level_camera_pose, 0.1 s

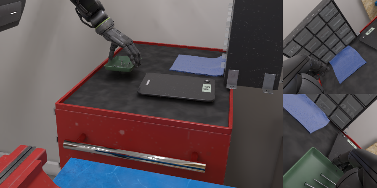R -47 354 1033, 5 100 -1, 97 -5 -26, 81, tips 14 -11 103, 18 90 104, 3 86 105, -11 87 102, -24 82 88. L -45 113 1237, 0 100 0, -97 0 25, 81, tips 13 10 103, 18 -89 104, 3 -90 105, -11 -90 102, -24 -88 86. Camera 401, 1 41 91, 100 -3 0
R488589508505600499597495474081t500500500i500500500m500500500r500500500l500500500 L489528559500600500403500525081t500500500i500500500m500500500r500500500l500500500

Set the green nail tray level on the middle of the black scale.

R488586508505600499597495474071t497518503i499488503m501490501r500493501
